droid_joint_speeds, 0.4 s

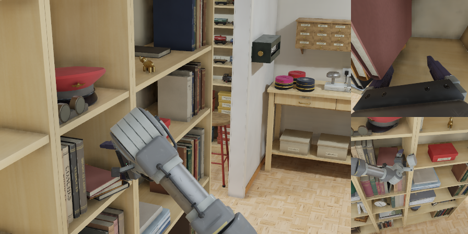R joints -44 45 -55 110 148 58 -50, 690 106 74, 90 37 -22, 11 28 95, 90. Torso joints 514. Camera -710 494 686, 87 -38 -31, -40 -92 0

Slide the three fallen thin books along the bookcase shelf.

[-0.03, -0.13, -0.11, 0.30, -0.09, 0.19, -0.09, 0.00, -0.002]
